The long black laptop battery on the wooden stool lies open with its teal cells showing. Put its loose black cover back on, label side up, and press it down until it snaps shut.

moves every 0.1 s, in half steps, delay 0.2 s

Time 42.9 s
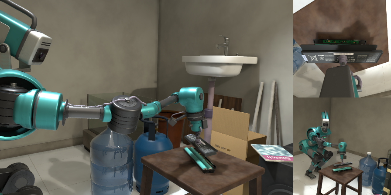C509 R552579466517598504543496410000e485542422

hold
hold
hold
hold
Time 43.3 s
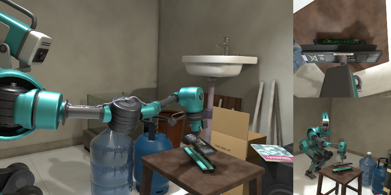C509 R552579466517598504543496410000e485542422

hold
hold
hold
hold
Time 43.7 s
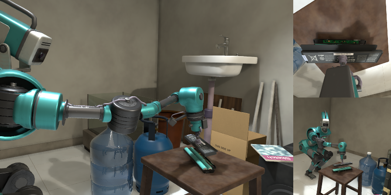C509 R552579466517598504543496410000e485542422

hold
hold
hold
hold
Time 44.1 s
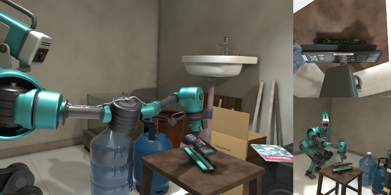C509 R552579466517598504543496410000e485542422

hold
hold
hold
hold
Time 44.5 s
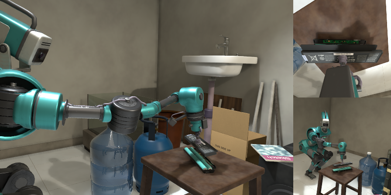C509 R552579466517598504543496410000e485542422

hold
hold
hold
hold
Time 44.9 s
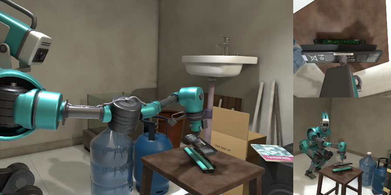C509 R552579466517598504543496410000e485542422

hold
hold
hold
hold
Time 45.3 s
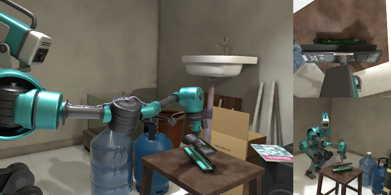C509 R552579466517598504543496410000e485542422

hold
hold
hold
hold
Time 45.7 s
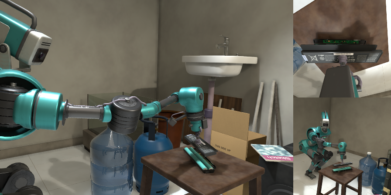C509 R552579466517598504543496410000e485542422

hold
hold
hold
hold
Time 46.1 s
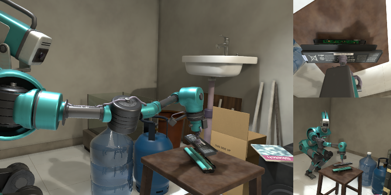C509 R552579466517598504543496410000e485542422

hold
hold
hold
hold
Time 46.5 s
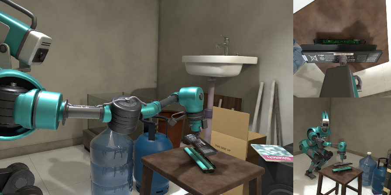C509 R552579466517598504543496410000e485542422

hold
R498512500500502500500
R496526500
R496532500500502500500
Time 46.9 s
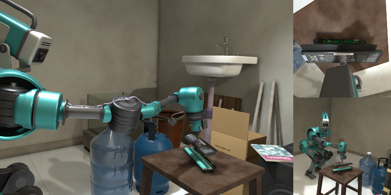C509 R552579466517598504542496410000e485543422

R498530500
R498526498
R500520500
R500516500
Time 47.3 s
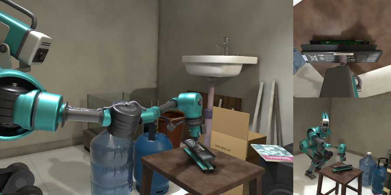C509 R551585466517598503541496409000e485547421

R500514500
R500512500
R500514500
R502516500
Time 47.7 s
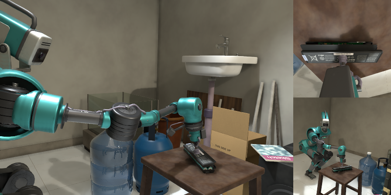C509 R551589466517598503541496409000e485548421

R506518501
R508524503
R506532501
R504538500
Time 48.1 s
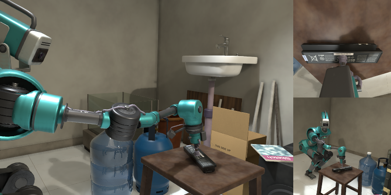C509 R552591466517598504541496409000e484547424

R502542500
R500544500
R500548500
R500550500
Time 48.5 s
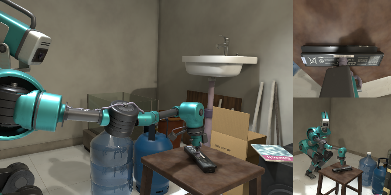C509 R553593467517598504541497409000e482547428

hold
R498550500498502502500
hold
hold
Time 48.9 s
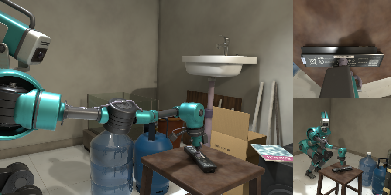C509 R553593467518598505541497409000e481546431

hold
hold
hold
hold
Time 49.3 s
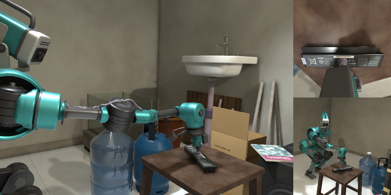C509 R554593467518598505541497409000e481546432

hold
hold
hold
hold
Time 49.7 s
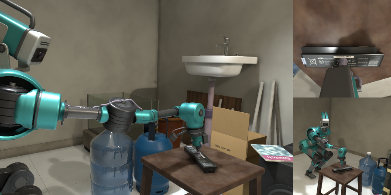C509 R554593467518598505541497409000e481546432

R494528497
R494510497
R496500498
R498492500
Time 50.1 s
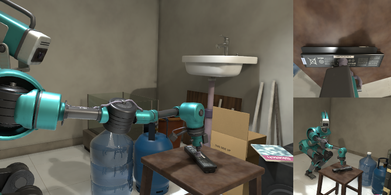C509 R553593467518598504541497409000e483547428

R500490500
R500490500
R500492500
hold
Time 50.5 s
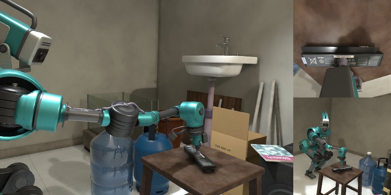C509 R553592467517599503541496409000e483547427

hold
hold
R502496502500496500500
R502494502500490498500
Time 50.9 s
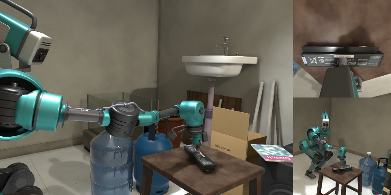C509 R553591467517598503541496409000e483547427

R504492502500484496500
R506494503502478496500
R507496507502472496500
R507498505502468496500
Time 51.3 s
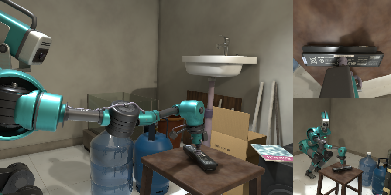C509 R554591467518598505549496413000e483547426

R507496507500468496500
R507496505500470496500
R505500505502478496500
R504504500502486498500
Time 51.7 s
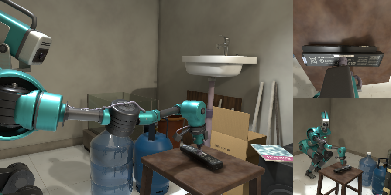C509 R555590468519598511568495427000e483545428

R502504502500492498500
R502504502
R500508500500500500500
R500506500
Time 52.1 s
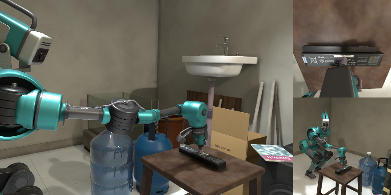C509 R556591469519597513575494434000e483545429

hold
R500504500
hold
hold
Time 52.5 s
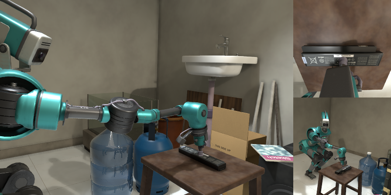C509 R556592469518597513575495434000e482545430

hold
R500506500500500500530
hold
hold
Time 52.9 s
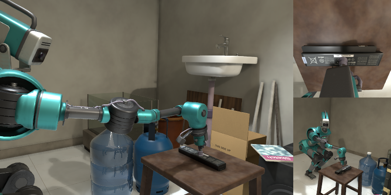C509 R556592469518597514575495434000e482545430

hold
hold
hold
R500504500
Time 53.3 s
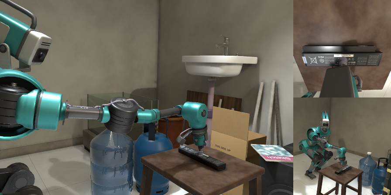C509 R556592469518597514575495434040e482545430

R500492500
R500480502
R492474499500498496500e511530459
R487466494503500490500e516552433
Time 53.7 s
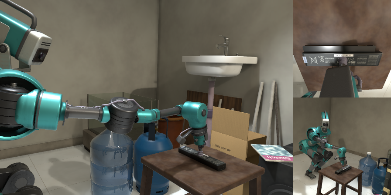C509 R556591469518597513575495434040e483544429

R490460485506502487500e512546433
R483460488506502485500
R474458485507502479500
R464454482509500475500
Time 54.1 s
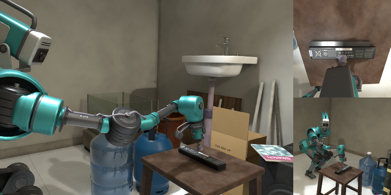C509 R553583467526595516574491434040e485554415

R462452481511500473500
R464456484509500473500
R471468489506500481500
R483480494505500489500
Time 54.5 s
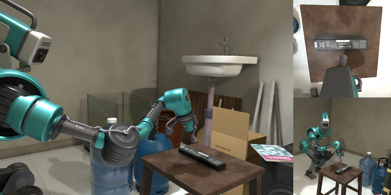C509 R546573463544587522571482432040e484561399

R494492497
hold
hold
hold
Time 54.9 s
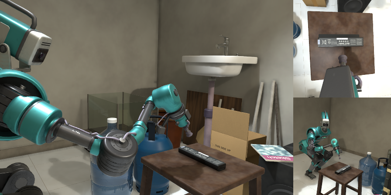C509 R542569462550583525569478431040e483562396

hold
R498500500
hold
hold
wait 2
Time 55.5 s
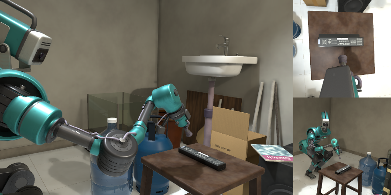C509 R542569462550583525569478431040e483562396

hold
hold
hold
hold
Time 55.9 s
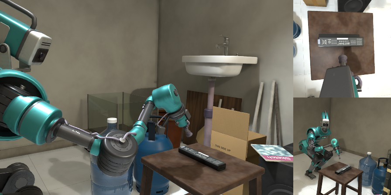C509 R542569462550583525569478431040e483562396

hold
hold
hold
hold
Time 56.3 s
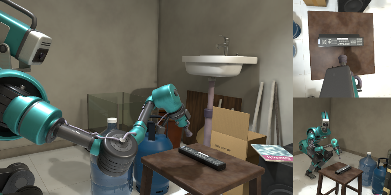C509 R542569462550583525569478431040e483562396

done
